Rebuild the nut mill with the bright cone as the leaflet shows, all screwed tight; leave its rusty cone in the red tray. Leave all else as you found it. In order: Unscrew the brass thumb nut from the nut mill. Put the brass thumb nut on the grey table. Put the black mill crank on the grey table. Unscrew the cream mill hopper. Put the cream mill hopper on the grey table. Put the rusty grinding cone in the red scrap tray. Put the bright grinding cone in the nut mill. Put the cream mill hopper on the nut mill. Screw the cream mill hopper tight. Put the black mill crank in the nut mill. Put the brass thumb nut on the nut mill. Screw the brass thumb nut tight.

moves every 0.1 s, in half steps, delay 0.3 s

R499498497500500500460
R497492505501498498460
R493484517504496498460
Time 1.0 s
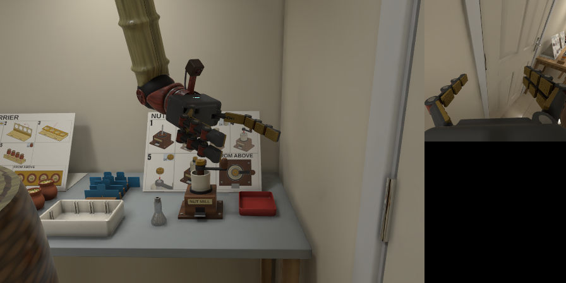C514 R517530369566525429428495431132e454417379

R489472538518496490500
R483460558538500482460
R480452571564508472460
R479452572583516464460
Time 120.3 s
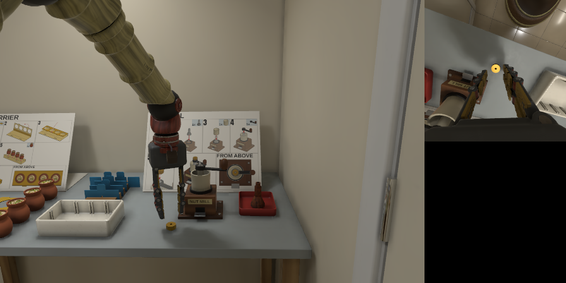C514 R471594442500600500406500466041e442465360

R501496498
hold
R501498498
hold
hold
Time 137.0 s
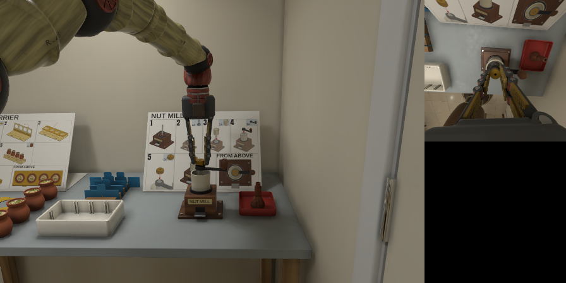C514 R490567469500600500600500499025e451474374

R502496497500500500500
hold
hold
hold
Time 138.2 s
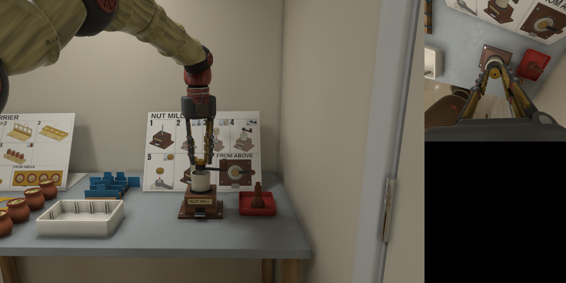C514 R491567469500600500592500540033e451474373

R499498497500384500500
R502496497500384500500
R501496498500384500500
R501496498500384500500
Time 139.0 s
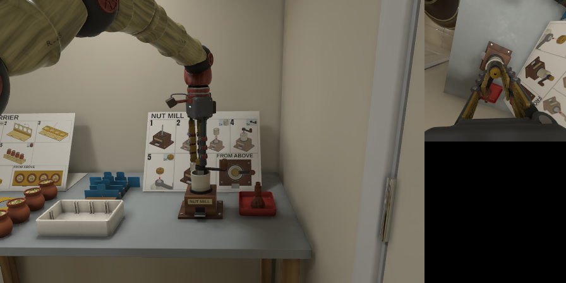C514 R491567469499600500452500588033e451474374

R501498496498382499500
R502498497500384500500
R499496497500384500500
R499496497500384500500
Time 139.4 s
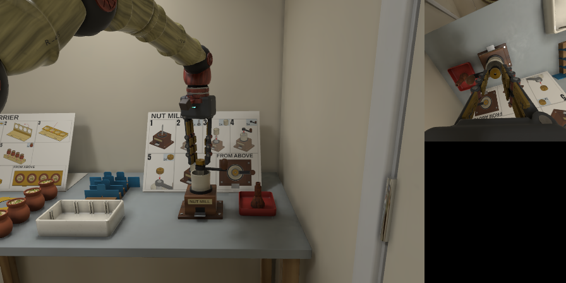C514 R491566469500600500403500524033e451474373

R499496497500384500500
R501496498500384500500
R501496498501396498500
R499498497501414498500
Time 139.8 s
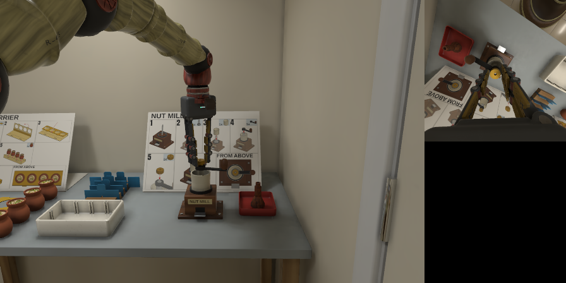C514 R491567469500600500423500436033e451474374

R499496497500444500500
R499496497500474500500
hold
R501498496
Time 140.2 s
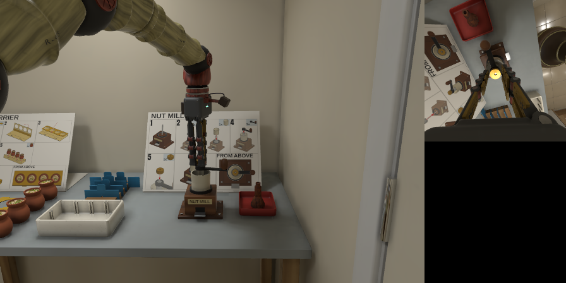C514 R491567469500600500471500404033e451474373

hold
hold
R501496498500500500497
hold
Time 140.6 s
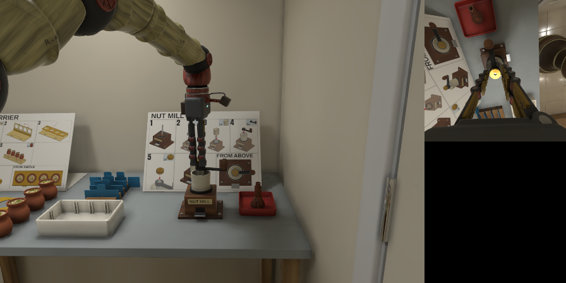C514 R491567469500600500477500403033e451474373

hold
hold
R499496497500500500487
hold
hold
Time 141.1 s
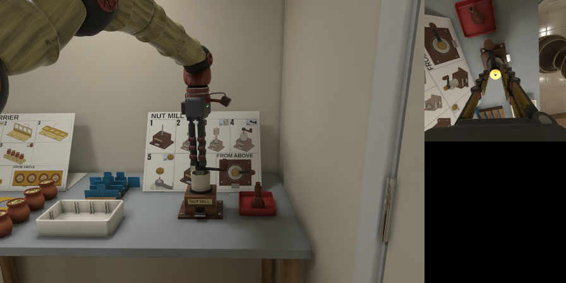C514 R491567469500600500477500403031e451474373

hold
hold
hold
R499496497500514500490
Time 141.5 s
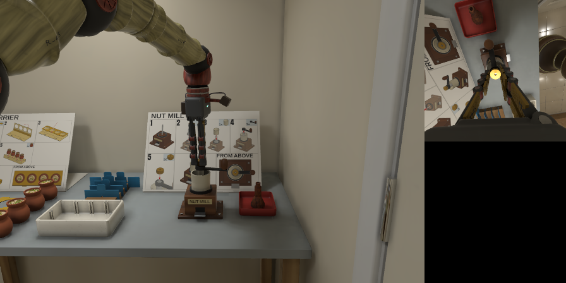C514 R491566469500600500477500403025e451474374

R499496497500538500500
R499496497502568501500
R499496497502594501500
R499496497500610500500
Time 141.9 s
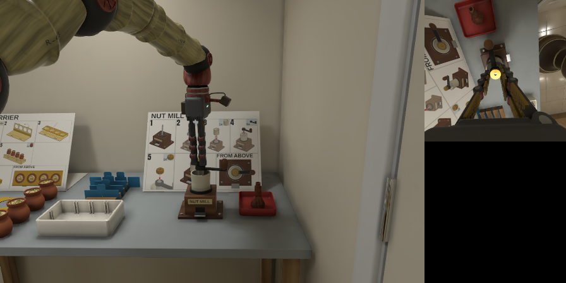C514 R491566469500600500474500403025e451474374

R499496497500616500500
R501496498502616501500
R501496498502616501500
R501496498502616501500
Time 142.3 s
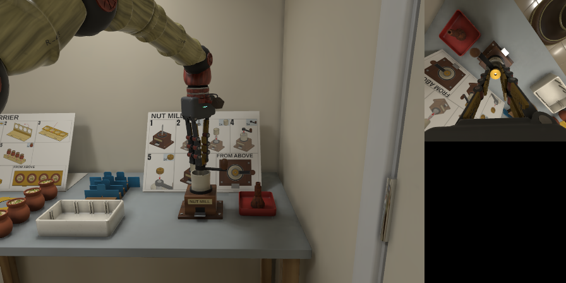C514 R491566469500600500423500436025e451474374

R500496500502616501500
R500496500502616501500
R500496500502616501500
R501496498503618499500
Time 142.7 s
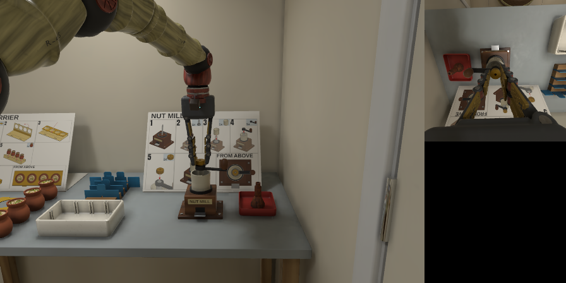C514 R491567469500600499403500523025e451474374

R503496499501618498500
R503496499502616501500
R503496499502616501500
R503496499503616499500
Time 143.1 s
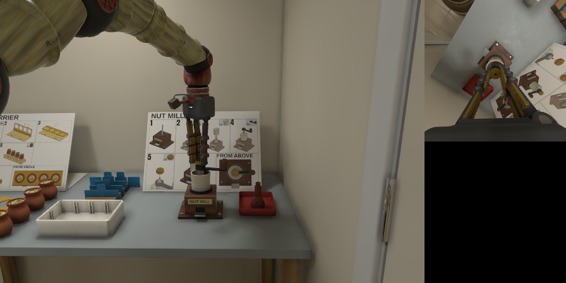C514 R490567469500600499443500582025e451474374

R503496499501616498500
R504496498501616498500
R504496498501616498500
R504496498501616498500
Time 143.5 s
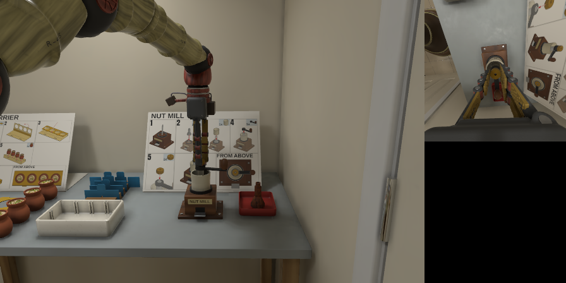C514 R490567469499600499522501598025e451474374

R502496497501618498500
R502496497501606498500
R502496497500586500500
R502496497500556500510
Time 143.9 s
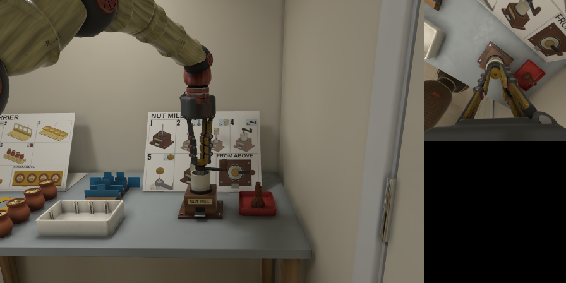C514 R490567469500600500591501540025e451474374

R502496497501526498508
hold
hold
R502496497500500500500
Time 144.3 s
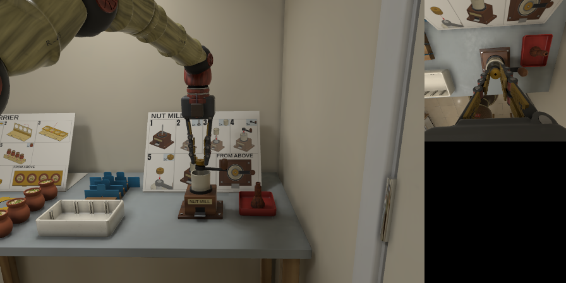C514 R490567469499600500600501490025e451474374

hold
R499498497500486500500
R499498497500462500500
R499498497500432500500
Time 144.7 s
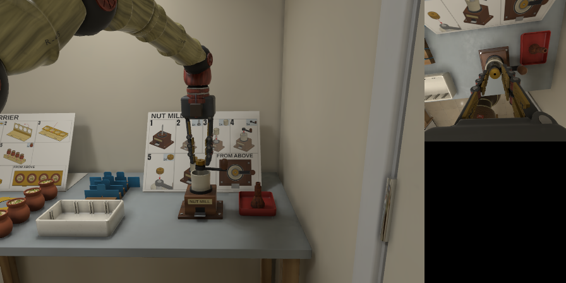C514 R491566469500600500599500487033e451474373

R499496497500406500500
R499496497500390500500
R499496497500384500500
R501496496500384500500
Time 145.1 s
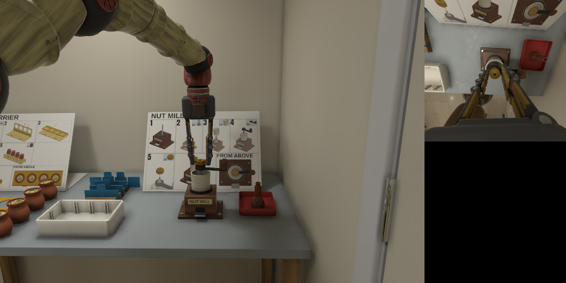C514 R491567469500600500598500521033e451474373

R502496497500384500500
R501496498500384500500
R499498497500384500500
R499498497500384500500
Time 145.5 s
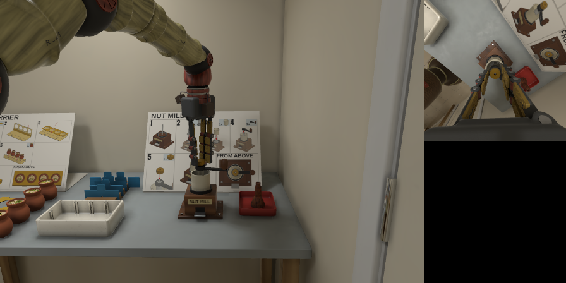C514 R491567469500600500560500580033e451474373

R499496497500384500500
R501496498501384498500
R499496497501384498500
R501496496498384499500
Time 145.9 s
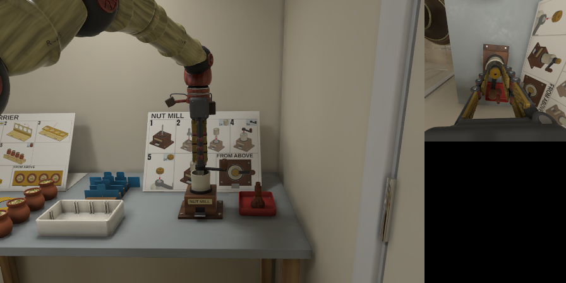C514 R491567469499600500482500598033e451474374

R499496497498384499500
R501498498500384500500
R501498498500384500500
R502496497500384500500
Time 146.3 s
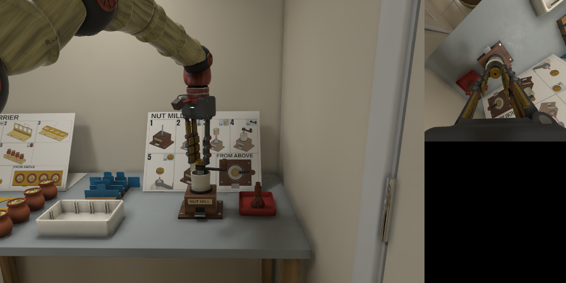C514 R491566469500600500415500553033e451474374

R499496497500382500500
R499496497500382500500
R499496497500384500500
R499498497501396498500
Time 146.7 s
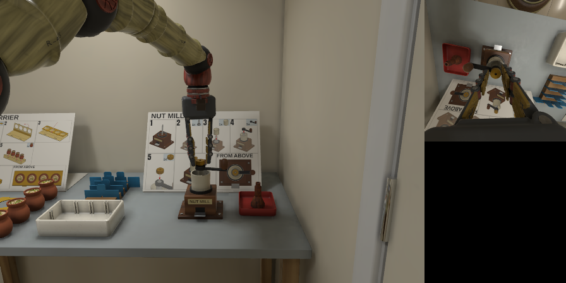C514 R491567469500600500407500463033e451474374

R499498497501416498500
R501496496500444500500
R501496498500474500500
hold
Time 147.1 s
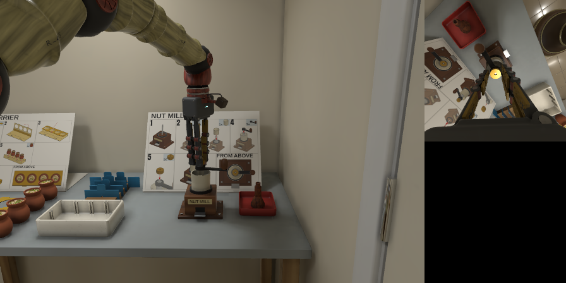C514 R491567469500600500453500412033e451474374

R499498497500500500500
hold
R501494496500500500497
hold
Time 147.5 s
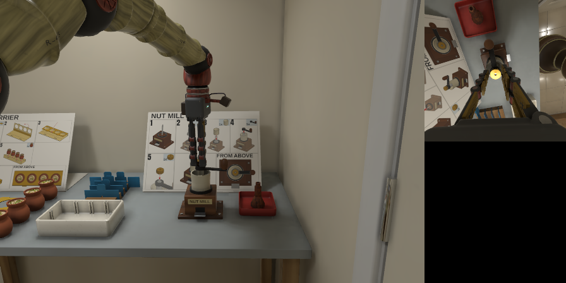C514 R491567469500600500477500403033e451474374

R499496497500500500477
hold
hold
hold
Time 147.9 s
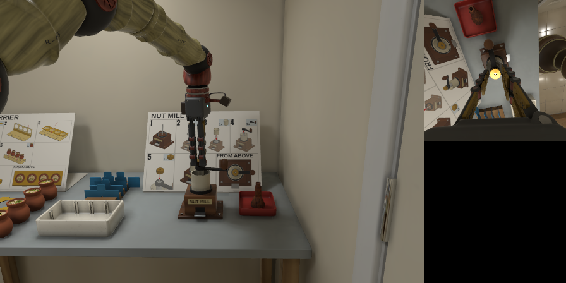C514 R491567469500600500477500403033e451474373

R501496496
hold
hold
hold
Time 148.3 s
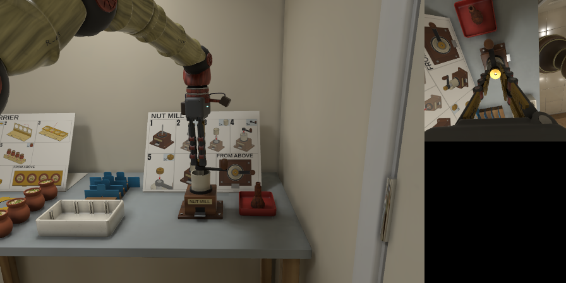C514 R491567469500600500477500403025e451474374

R501496496500514500500
R501496496500536500500
R501496496500564500500
R501496496502590501500
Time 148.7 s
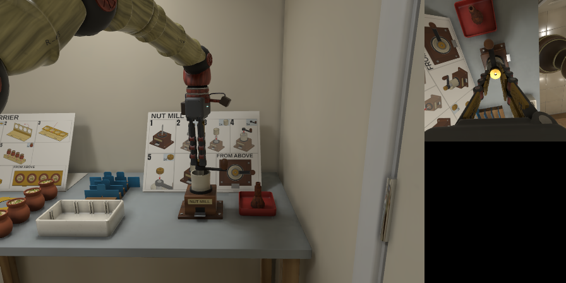C514 R491567469500600500474500403025e451474373

R501496496502606501500
R501496496500610500500
R501496496500612500500
R501496496500612500500
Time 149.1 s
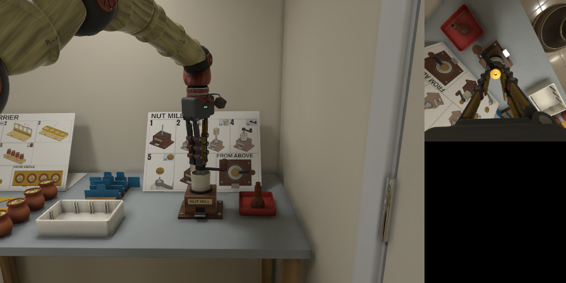C514 R491567469500600500433500426025e451474373

R499496497500612500500
R499496497500610500500
R499496497502610501500
R501496498502610501500
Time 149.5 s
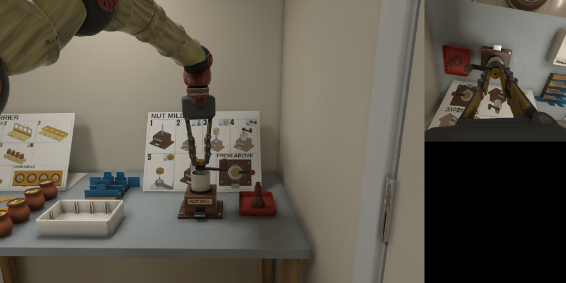C514 R491567469500600500400500496025e451474373

R501496498500612500500
R501496498500612500500
R501496498502610501500
R501496498502610501500
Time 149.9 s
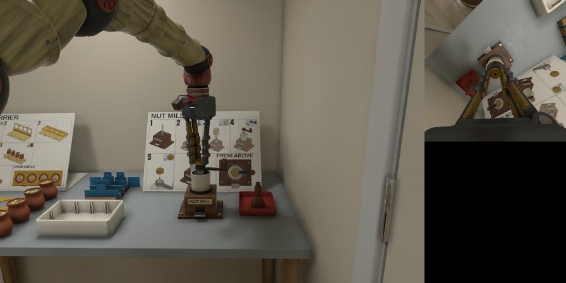C514 R491567469500600499427500568025e451474374

R501496498502610501500
R501496498501610498500
R501496498501604498500
R502496497502594501500
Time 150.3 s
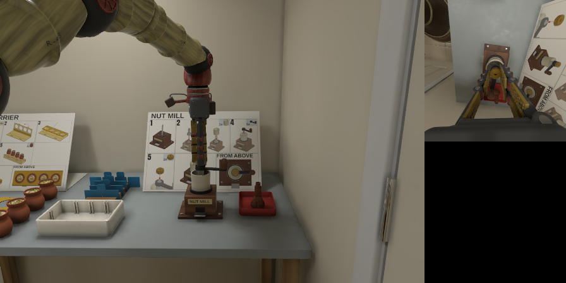C514 R490567469499600499506501600025e451474374

R502496497502582501500
R502496497501568498500
R502496497501560498500
R502496497500558500500
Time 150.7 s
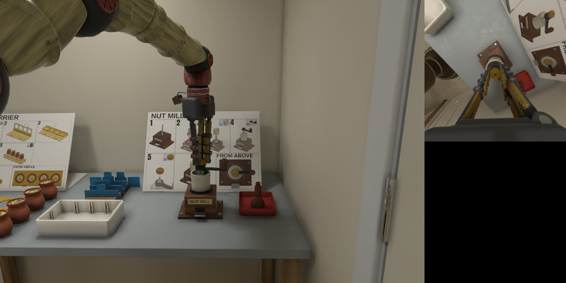C514 R490567469499600500563501578025e451474374

R502496497500558500500
R502496497500556500500
R501496498501556498500
R502496497501558498500
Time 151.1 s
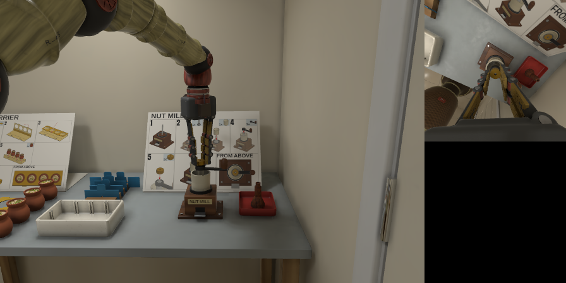C514 R490567469499600500589501545026e451474373

R503496495500556500500
R502496497500548500500
R502496497500534500500
hold
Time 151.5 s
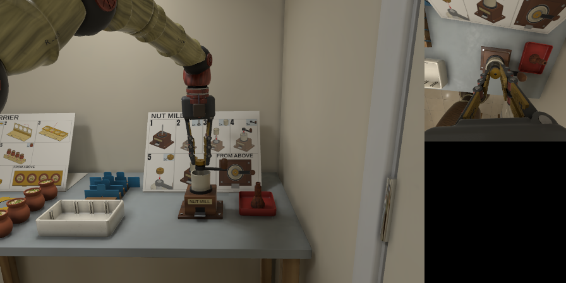C514 R490567469500600500600500507025e451474373

R502496497500506500500
hold
hold
R502496497500500500515
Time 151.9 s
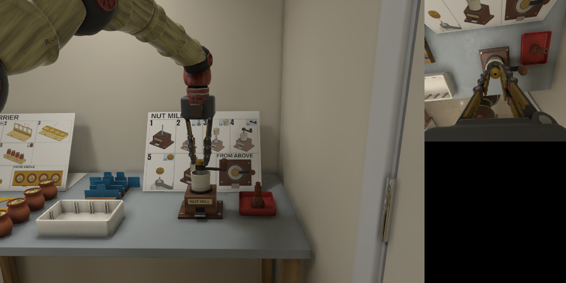C514 R490567469500600500599500487025e451474373

hold
hold
hold
hold
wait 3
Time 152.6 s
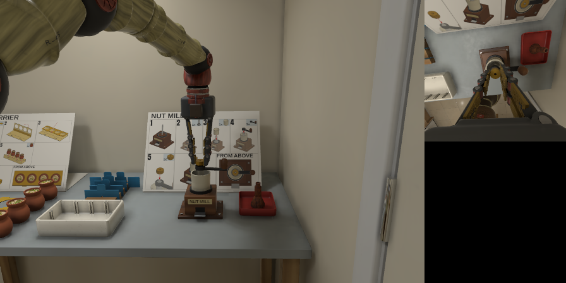C514 R491567469500600500599500487030e451474373

hold
hold
R499486497
R498472496503500499540
R497450491509494497500
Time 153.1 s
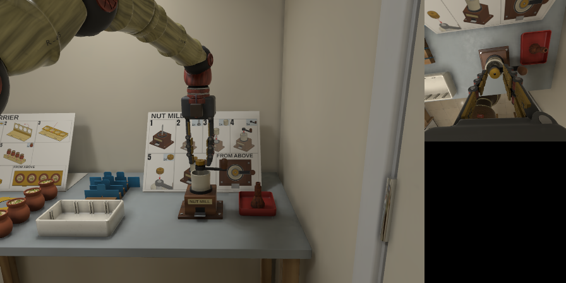C514 R491567469500600500599500487040e451474374

R493436478517484492500
R486428460527474484500
R477432444535466480500e451408384
R474440438536464478500
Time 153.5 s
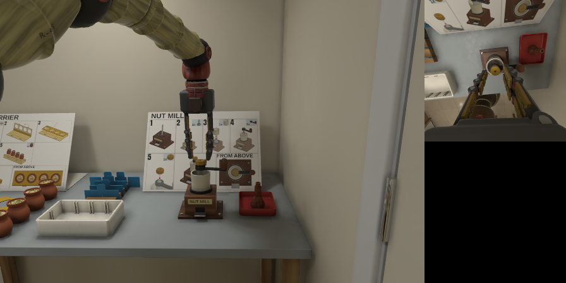C514 R490561468501600504600499490043e450471371

R478448442531468478500
R485464457520480484500
R490474472510490492500
R497486486
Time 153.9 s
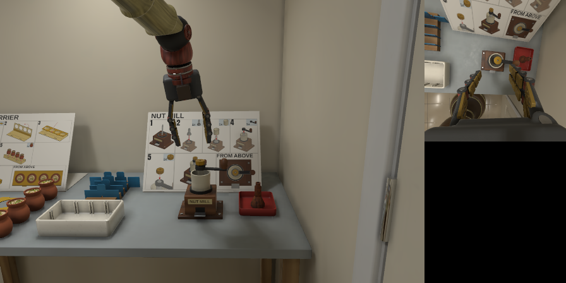C514 R485547456513594532597482514080e438450341

R500494493500498500500
hold
hold
hold
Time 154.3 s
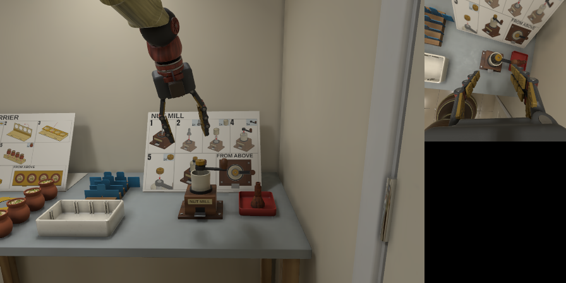C514 R484544452515592537596477517080e435447335

hold
hold
hold
R499496497
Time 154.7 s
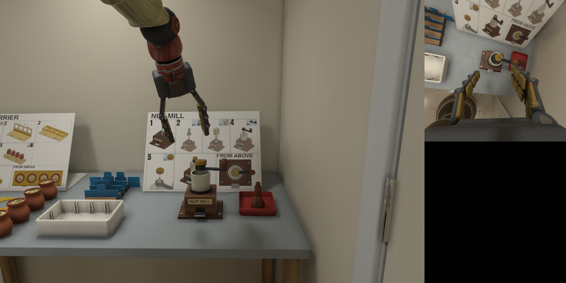C514 R484543452515592537596477518080e435447334

hold
hold
hold
hold
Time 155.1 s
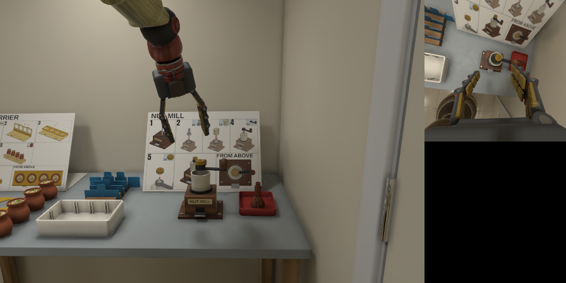C514 R484543452515592537596477518080e435447334

hold
hold
